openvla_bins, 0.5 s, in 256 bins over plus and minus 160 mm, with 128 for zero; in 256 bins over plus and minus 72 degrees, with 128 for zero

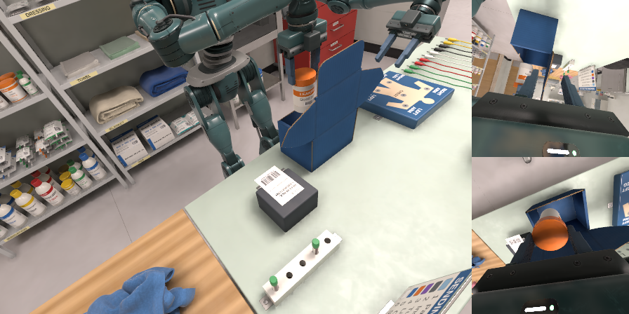R 178 -220 664, 21 68 70, 86 -47 21, 64. L 420 -268 687, -52 83 21, 55 51 -65, 46. Base. Camera 1414, -20 -69 -70

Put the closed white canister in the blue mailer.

143 123 135 126 121 122 126 128 128 128 128 128 128 107 128 128 128
